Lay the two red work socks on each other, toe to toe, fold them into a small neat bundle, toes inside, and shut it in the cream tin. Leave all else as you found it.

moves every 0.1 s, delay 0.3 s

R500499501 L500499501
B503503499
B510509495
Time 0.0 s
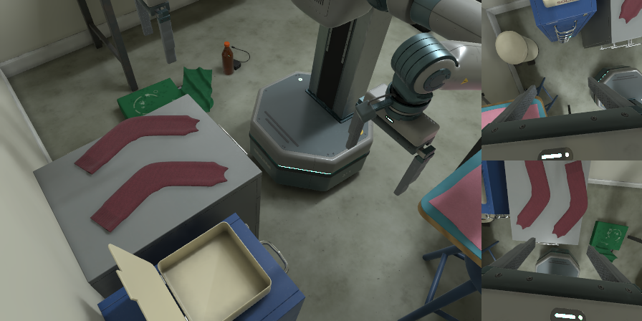C554 R448655450500600500446500584128e447601534 L569664359500600500446500584128e645622391

B520518490
B530526485
B538533481
B544538479
B546540478
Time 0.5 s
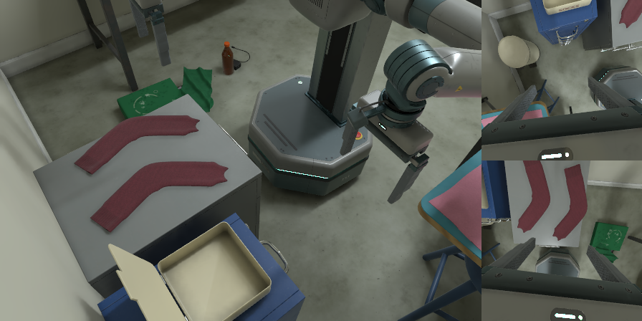C554 R444654445500600500448500585128e446601530 L563664352500600500448500585128e640622384

R501498503 B546539478
L501497503 B543537479
B539533481
B532527484
B523520488
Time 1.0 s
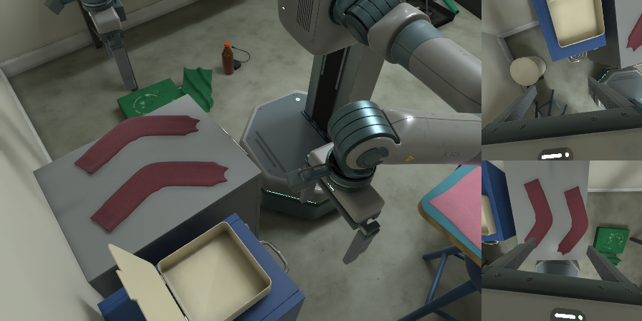C554 R426655425500600500455500589128e435601511 L538665323500600500455500589128e618622350

B513512493
hold
hold
hold
hold
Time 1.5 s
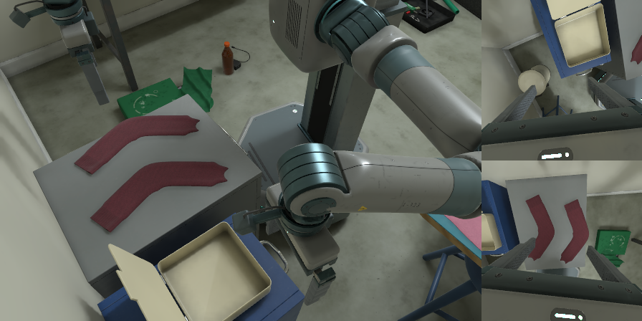C554 R415655416500600500459500591128e427601500 L522665308500600500459500591128e601622329

hold
hold
hold
hold
R508509507500500500490 L493501507500500500497
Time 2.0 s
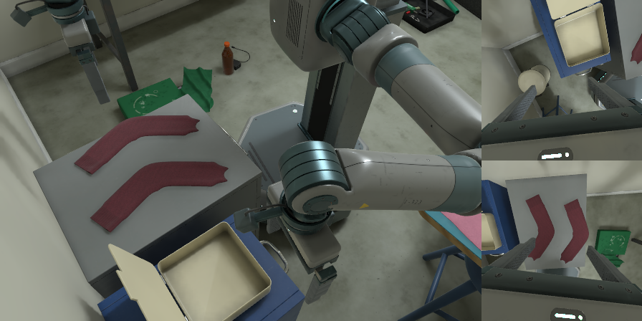C554 R416655416500600500459500591128e427601500 L522665309500600500459500591128e601622329

R517521512500499500472 L484504513500500500491e487494497
R528537521501498500500 L470508524e477490495
R536547527501498501481 L458510533500499500493e470482495
R543555532501497501500 L447513541
R546559534501497500480 L440515546501499501492
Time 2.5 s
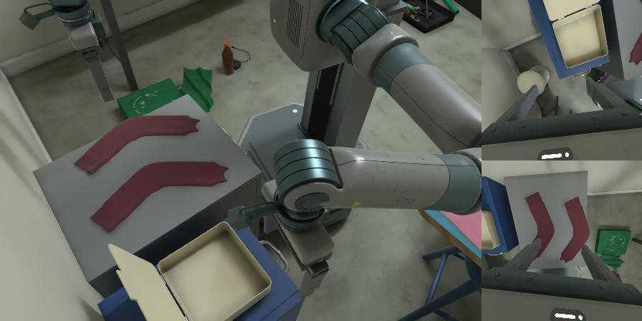C554 R419659418500600500458500591100e426602502 L519665311500600500459500591119e600621328

R548561535501497500500 L437517548
R547562534501497500489 L436517549501499501493e440479498
R544560531501497500500 L435517550
R538557528 L435518550501499502493
R532555523501499499500e496530500 L435518550501499502500
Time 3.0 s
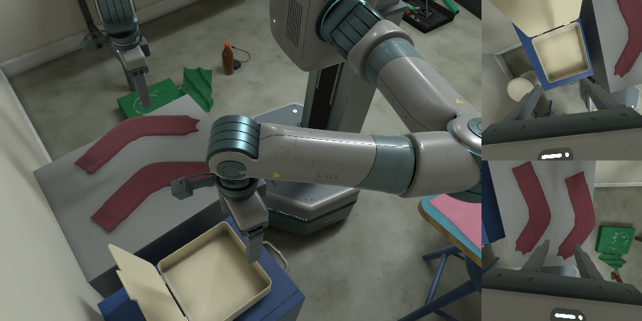C554 R436683431498600502455497589050e420611512 L497672328501600501458500591097e584611327

R526553519 L434517550501498502492
R520546514 L434517550
R515537510 L434517550501499501493e425492520
R509523507 L434517550501499501500e425495524
L435517550501499502492e426498528
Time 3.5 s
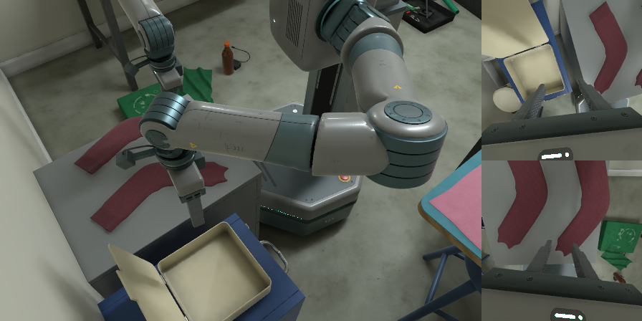C554 R450706441498600503453496588050e417623515 L470679348500600501456499590082e556604329

L435517550
L435517549500499502493
L434517549
L434517549500499501492e431513543
L434518549500499501500e434516547
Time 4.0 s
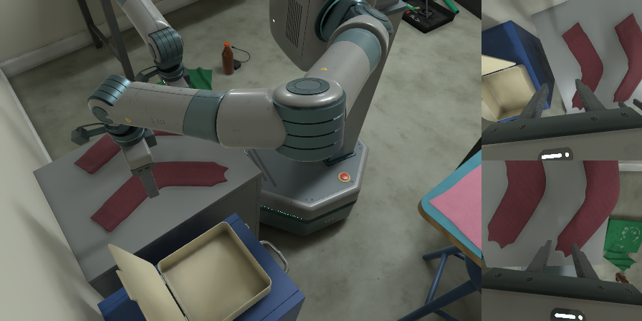C554 R453714443498600503453496588050e417630514 L443687368500600503455498589060e526602339

L436519548500499502500e437518550
L441521545500499502500e443524549
L446523540e450526548
L452526535e456529546
L456528532500499501497e461531546
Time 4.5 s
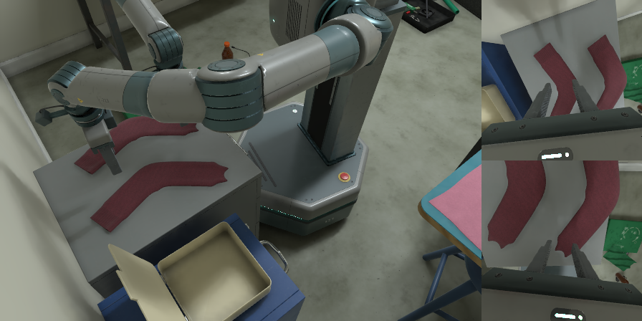C554 R453714443498600503453496588050e417630514 L414696390499600503454497589052e493609360

L459530529500499501497e464533547
L462530527
L468526523
L475519518
L485511511
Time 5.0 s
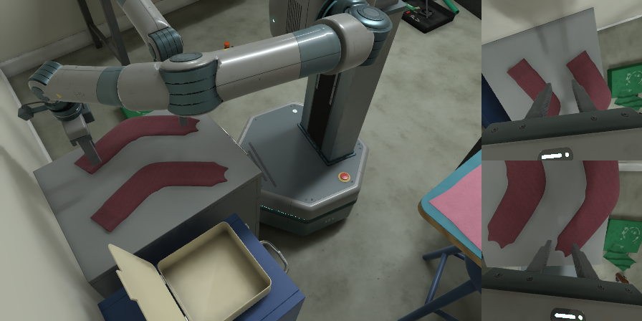C554 R453714443498600503453496588050e417630514 L398707403499600504453496588049e480619376

hold
hold
hold
hold
hold
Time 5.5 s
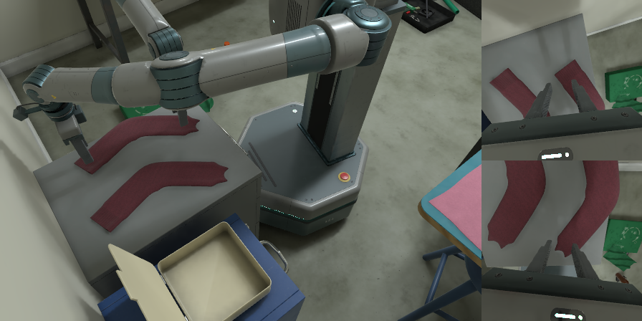C554 R453714443498600503453496588050e417630514 L389714409499600503453496588049e472628388

hold
L501498500
L502497500
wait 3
L501499500
hold
R501501500 L501502500
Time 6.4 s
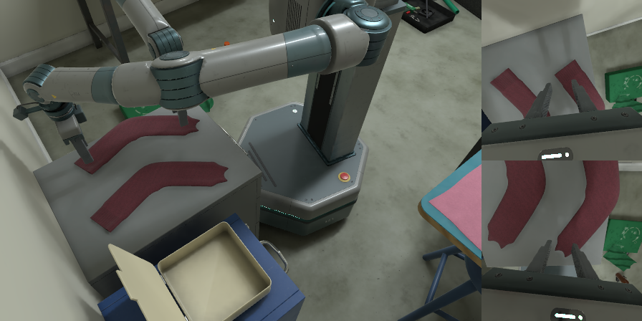C554 R453714443498600503453496588050e417630514 L389714409498600503453496588049e472628388

R501514500 L501515500
R501529500 L502529500
R501539500 L502539500
R501540500 L502540500
R502536500 L501535500e498524509
R502529500 L501528500
R501519500 L501518500
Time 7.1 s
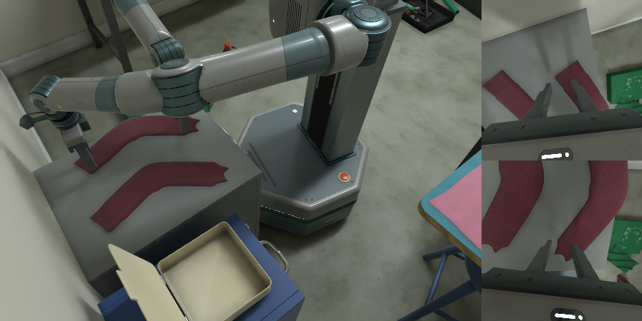C554 R453723443499600503453496588050e417635514 L390723408499600503453496588049e472633388

hold
hold
hold
hold
R499502503500500500488 L500500503500500500488
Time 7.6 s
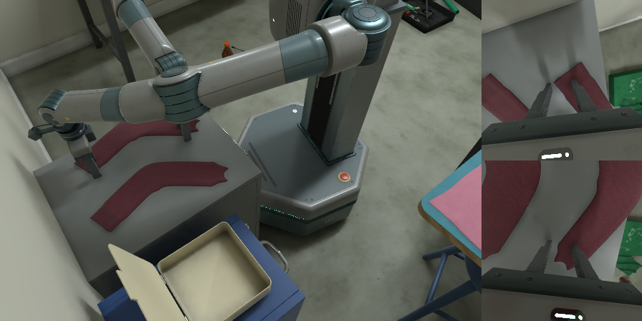C554 R453732442498600503453496588050e417642513 L390732408498600503453496588049e471639390

R497501506500500500475 L498499506500500500476
R496501508 L497499508
R497501509500500500490 L497500508500500500490
R496501510500500500490 L497500509500500500490
R496502509500500500493 L497500509500500500493
R496501510500500500493 L497500510500501500493
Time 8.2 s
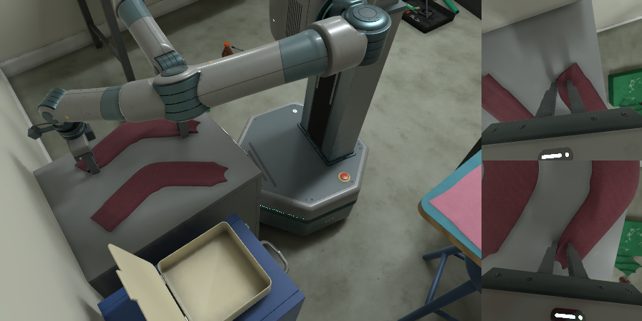C554 R453732444498600503453496588024e417642514 L389732410498600503453496588025e470640392

R496502509500500500495 L497500509500500500495
R497502507
hold
hold
hold
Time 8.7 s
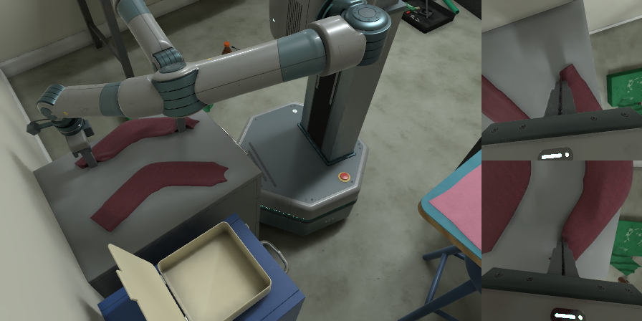C554 R451732447498600503453497588003e416642518 L387732413498600504453496588004e469641396

R500490502 L501489501
R500477503 L501476502
R500462502e498474504 L501462501
R501453501 L501452502
R501448501 L501447501500501500500e502469499
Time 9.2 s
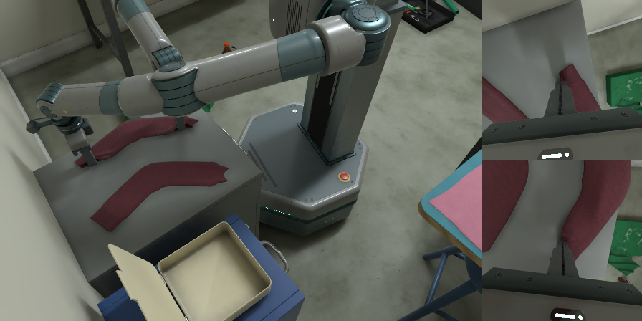C554 R450731448498600503453496588002e416641519 L386731414498600504453496588004e469641396

R501447501 L502446500e501467501
R501446499 L502446499e502469501
R503446495 L504446496
R507450488500501500500 L507450489
R512455479 L511455481500501500500
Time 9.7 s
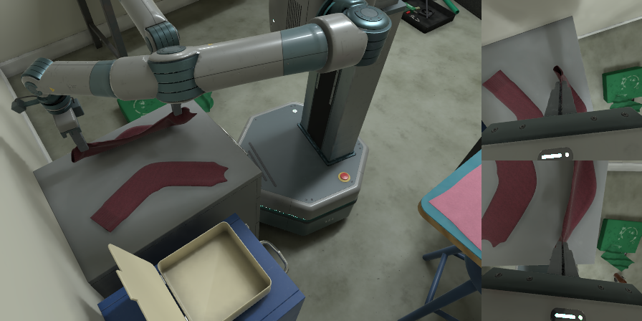C554 R450712448498600503453497588002e416629521 L386711414498600504453496588004e470629394

R517467470 L516466473
R519479465501501500500e512485463 L518478468500501500500
R518490467 L518490469
R515496472500501500500 L515497474500501500500
R510500483 L510499484
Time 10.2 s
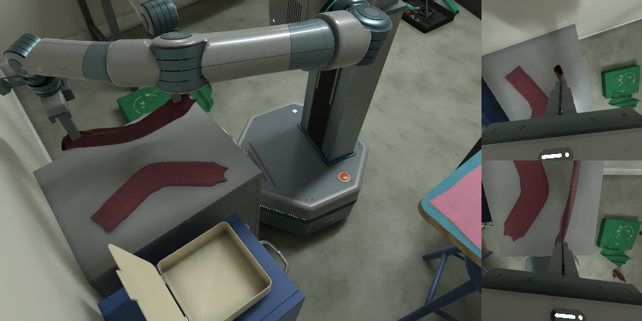C554 R454694441498600503454496589002e418617516 L390693408498600503454496589004e473617388

R506500492
hold
hold
hold
hold
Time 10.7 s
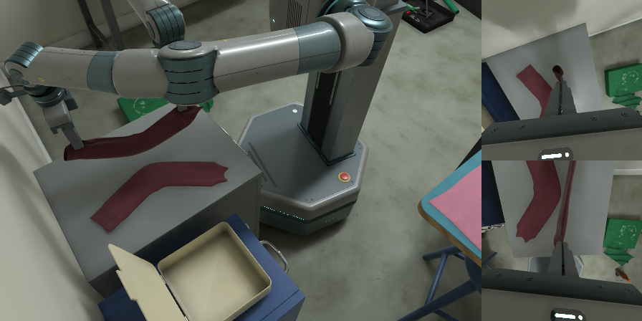C554 R458692432498600504455496589002e422615505 L394692399498600504455496589004e479615379

hold
hold
hold
hold
hold
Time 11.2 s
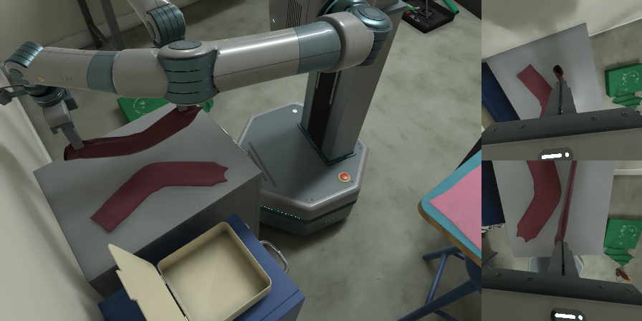C554 R459692432498600503454496589002e422615505 L394692399498600504455496589004e479615379

R504507493 L505508494e500503498
R508516485 L509517486
R513525477 L513525477
R515529473 L515529472
R516531471 L516531471
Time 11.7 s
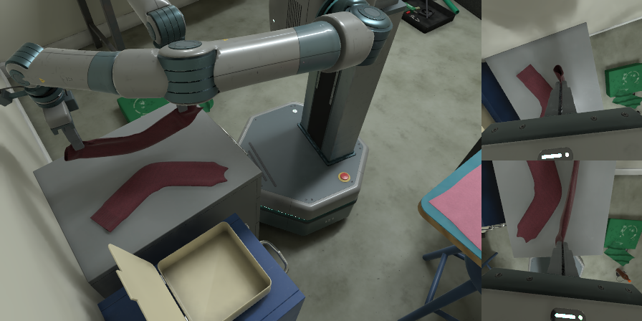C554 R459694431498600503455496589002e422615504 L395693399498600503455496589004e479615378

R516533471 L517532471
R516533470 L516533471
R516533470 L516533470e510518483
R516532470 L516533470
R516532471 L516532471
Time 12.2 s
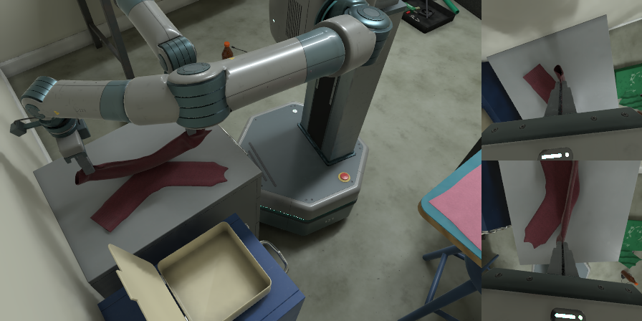C554 R465706419498600504455496589002e426623492 L400706387498600504455496589004e483620369

R516532471 L517532471
R516532471 L517532471
R515529473 L515529473
R514525475 L514525475
R512520479 L512519478499500500500
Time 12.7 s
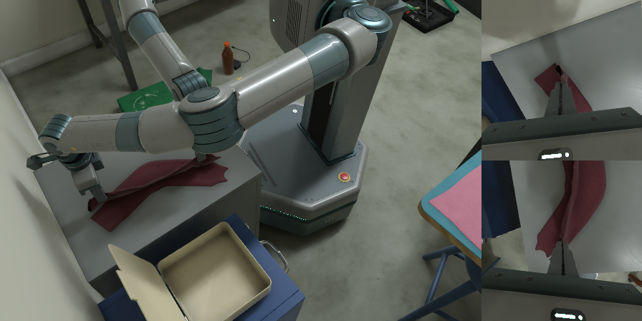C554 R471720407498600504455496589002e433633479 L407720374498600504455496589004e489627361

R509515482499500500522 L510514482499500500521
R506508488 L507508488
R503503494
hold
hold
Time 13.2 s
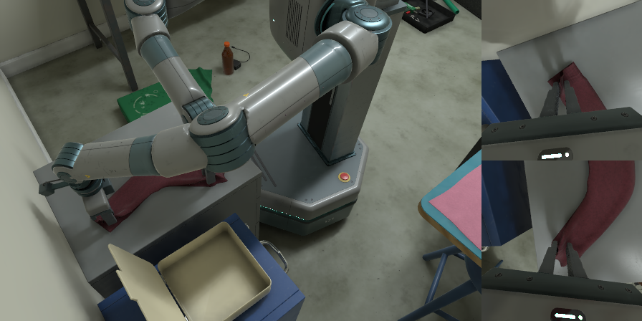C554 R476730397498600504455496589025e441641469 L412729365498600503455496589025e493633356

hold
R501485501 L501484501e498492502
R500470502500501500507 L502470502500501500505e500482500
R497456508 L506457504500505500500
R493451518500500500512 L513455508500511500505
R485456535 L524464514499523501500
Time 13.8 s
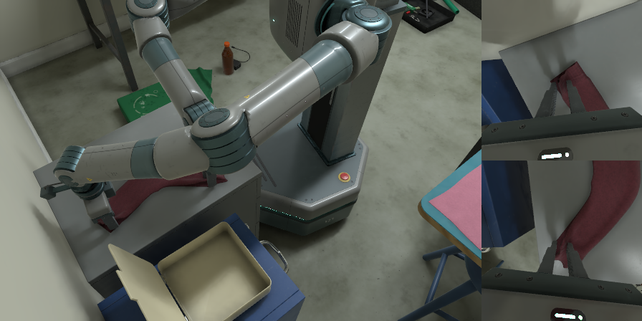C554 R477730396499600503454496589024e442641468 L412730363498600503455496589025e494633355

R477464552499500500513 L535475520498536501505e525479481
R472470564 L543484525497545501500e528484479
R469473570499500500513 L547488527497549501504e528486480
R468475572 L550491528498551501500e528489481
R468475573500500499512 L551492528498551501505
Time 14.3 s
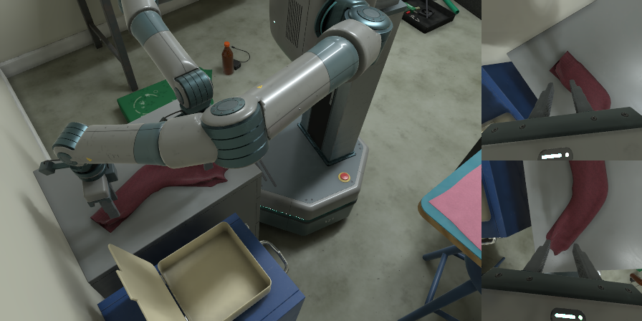C554 R472713405498600503455497589057e434630477 L419715367498600503476497597040e501622350

R468476573e474481577 L551492528498551501500
R468475573501500499513 L550492529498551500505
R468476573 L550492529497551500500
R468476573500500499513 L550492529497551501505e522494489
R468476574 L550493528498550501500e522492490
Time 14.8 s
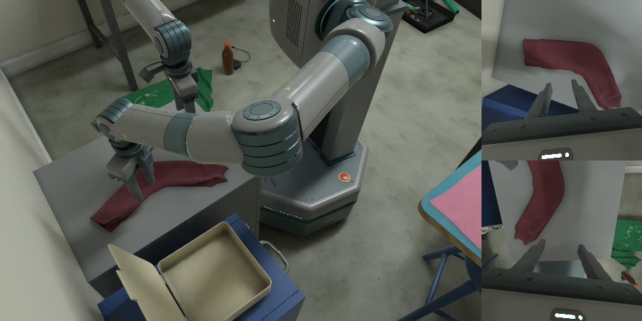C554 R459702434499600501455499589082e420622507 L439711378496600500546502589049e514616341

R468476573500500500512 L549494528498550501504
R468476572500500500500 L548496527498547500500
R470477569500500500506e511493582 L548500527498542500500
R473480560 L550507528499528500500
R479483549501500499503 L552514529
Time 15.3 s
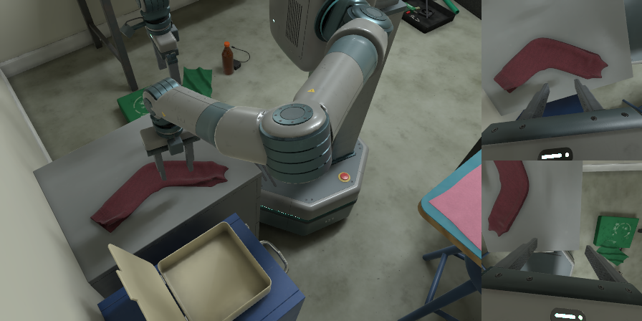C554 R446692464499600500455500589119e415616542 L459708389494600499593506536062e524613336

R485488535 L546516525
R490492523501500500500 L536514519
R495496513 L522509512
hold
hold
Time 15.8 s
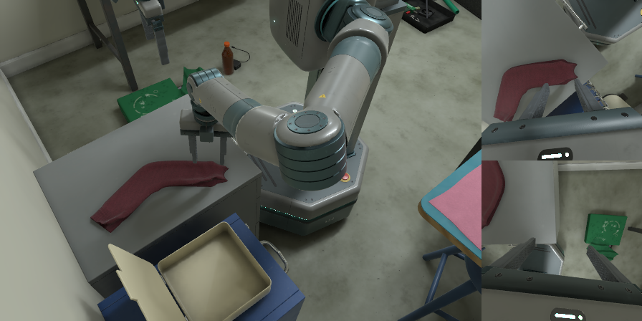C554 R436684487500600499455501589128e420614571 L479711400493600500600507498062e528616334

hold
hold
L501515499e495508502
L501530498
L501539497500501500500
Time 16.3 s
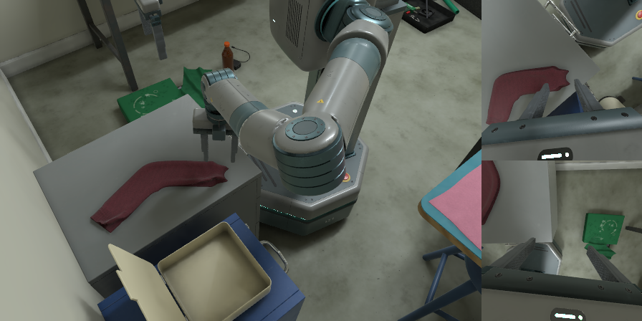C554 R434683490500600500455500589128e421614574 L484714403494600500600506498062e528618334

L501538498
L501534499
L501528500500500500484
L497518500
L493509500500500501482
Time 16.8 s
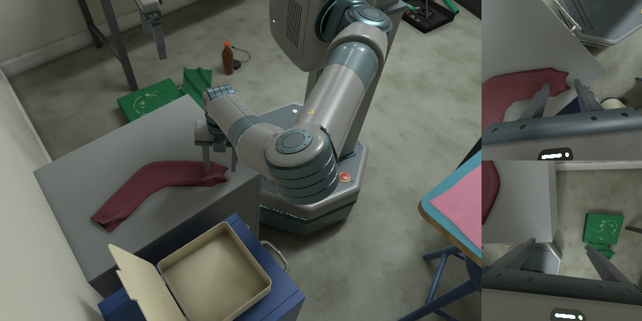C554 R434683490500600500455500589128e421615574 L485726402494600500600506497062e526624334

L491503500
L490501500500500500490
R500499500 L489501500500500500490
L488501500500500500490
L488502501500500500490
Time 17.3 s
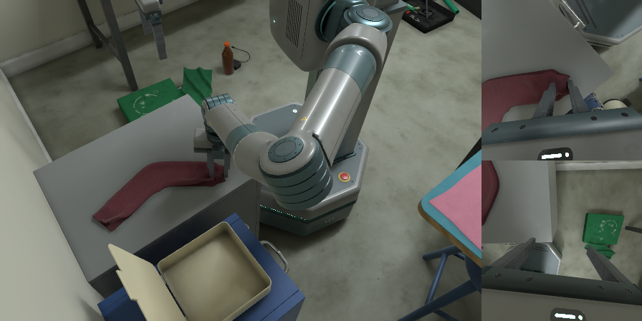C554 R434683490500600500455500589128e421614574 L482732402493600500600507497021e524630334

L489502501500500500495
L492502500500500500495
L496502500
hold
hold
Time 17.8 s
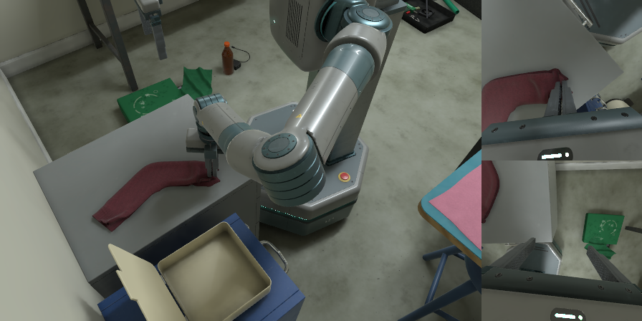C554 R434683490500600500455500589128e421615574 L478732402493600500600507497004e521629335

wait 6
L491492500500497499500e492491505
L481481500500494499500
L470469501500491499500
L465462502500489499500
L462458502500488499500
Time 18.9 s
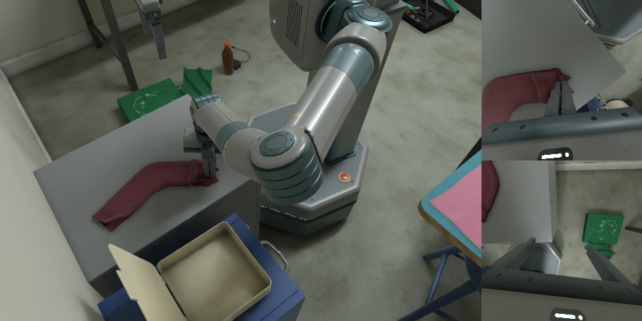C554 R434683490500600500455500589128e421614574 L475731402494600500600506499003e520629336

L461458501500488498500
L458464499500487498500
L456474496500487498500e479487516
L457492493500488499500e478499515
L459508489500489499500e479509513
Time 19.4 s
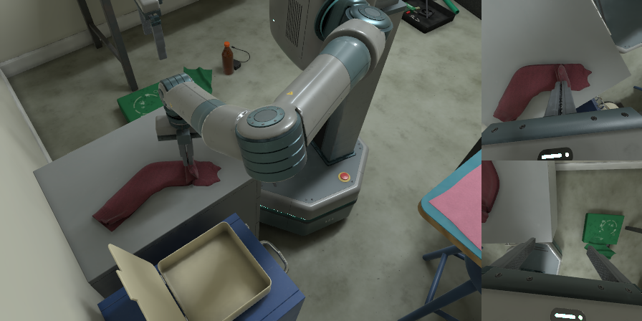C554 R434683490500600500455500589128e421614574 L460716403496600499599504515003e514619341

L463521487500491500500e480516512
L466528485500492500500
L467530485500492500500
L469531486500493500500
L472528487500494500500
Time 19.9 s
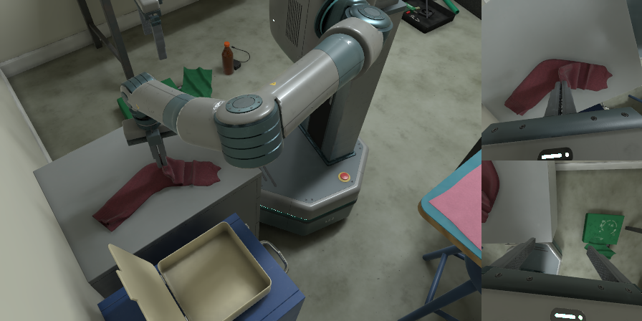C554 R434683490500600500455500589128e421614574 L442717398499600499595501531003e504620348

L477523489500495500521
L486514493
hold
hold
hold
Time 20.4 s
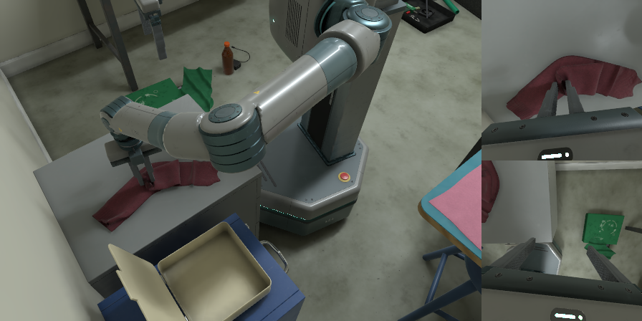C554 R434683490500600500455500589128e421614574 L431727394500600500592500539024e499628351

L500499500
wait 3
L490499495
L480499491500500500505e488503511
L475494489
L477486489500500500515
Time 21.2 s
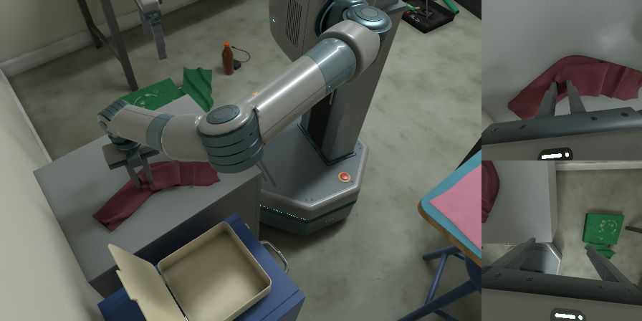C554 R434683490500600500455500589128e421614574 L429728393500600500592500540024e497629352

L489471494
L505460499500501501504
L529463506500505501500
L549474510500509501505e529478477
L563487513500513501500e534483474
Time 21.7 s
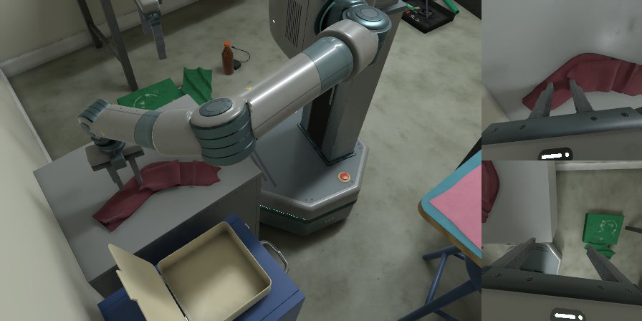C554 R434683490500600500455500589128e421614574 L422723390500600500592500540045e494628355

L570493515500514501504e536487474
L573497516500515501500e537491475
L574498516500515501504e536495477
L574499516500515501500e535497479
L573499515500514500504e534497481
